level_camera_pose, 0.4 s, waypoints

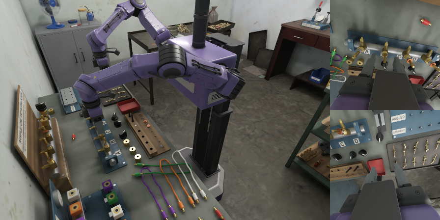R -332 514 964, 0 100 0, -49 0 87, 50. L -296 587 648, 1 100 0, -49 0 87, 50. Base. Camera 1548, -1 61 79, 100 1 0
R417629491500600500451500587050 L426647412501600500451500587050 B500500500

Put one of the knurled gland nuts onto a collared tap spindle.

R417629491500600499451501587050 L433637407501600500451500587050
